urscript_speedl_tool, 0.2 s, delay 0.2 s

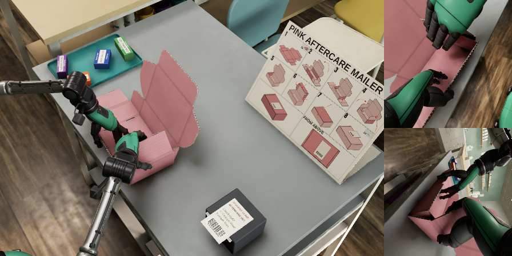R -145 999 706, 48 80 36, -52 -7 85, 51, tips 16 10 125, 21 76 126, 4 76 125, -13 77 122, -28 79 109. L -284 1038 782, -33 93 -14, -93 -35 -10, 59, tips 22 -49 122, 21 -106 124, -7 -139 113, -12 -106 122, -28 -104 102. Base. Camera 1895, 0 78 63, 100 0 0

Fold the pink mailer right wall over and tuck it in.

speedl(in_tool([-0.069, 0.005, -0.122, -0.53, 0.29, 0.00]), a=5) # right
rq_move(136) # right
set_thumb([-0.006, -0.058, 0.015]) # right
set_index([0.000, 0.056, -0.005]) # right
set_middle([0.000, 0.056, 0.000]) # right
set_ring([0.000, 0.056, 0.000]) # right
set_little([0.005, 0.035, -0.005]) # right
speedl(in_tool([0.000, 0.000, 0.000, 0.00, 0.00, 0.00]), a=5) # left
rq_move(101) # left
set_thumb([0.000, 0.000, 0.000]) # left
set_index([0.000, 0.000, 0.000]) # left
set_middle([0.000, 0.000, 0.000]) # left
set_ring([0.000, 0.000, 0.000]) # left
set_little([0.000, 0.000, 0.000]) # left
set_base([0.000, 0.000, 0.00])
